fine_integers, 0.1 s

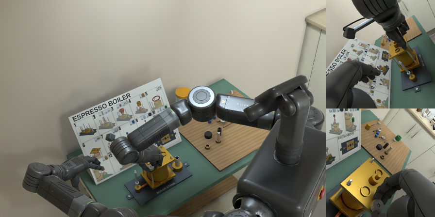R 477 0 155, 0 -4 -100, -21 -98 4, 16, tips 14 32 124, 24 63 125, 6 63 126, -10 42 56, -22 41 51. L 596 195 209, -4 -28 -96, 10 95 -28, 96, tips 15 12 123, 21 -106 124, 4 -106 125, -13 -107 122, -28 -104 102. Base. Camera -146 727 1281, 45 -60 -66, -83 -56 -6
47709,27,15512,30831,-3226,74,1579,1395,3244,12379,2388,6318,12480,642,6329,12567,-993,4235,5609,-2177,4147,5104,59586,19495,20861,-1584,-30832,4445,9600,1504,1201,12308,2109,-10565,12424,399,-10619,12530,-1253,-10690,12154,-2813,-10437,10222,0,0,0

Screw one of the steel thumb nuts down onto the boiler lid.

47783,25,15499,30868,-3110,-54,66,1742,4194,12129,2288,5817,12380,592,5679,12317,-1023,4175,5618,-2107,4065,5186,59624,19523,20813,-1584,-30825,4453,9600,1504,1201,12308,2108,-10565,12424,399,-10619,12530,-1253,-10691,12154,-2813,-10436,10223,-2,-10,-1
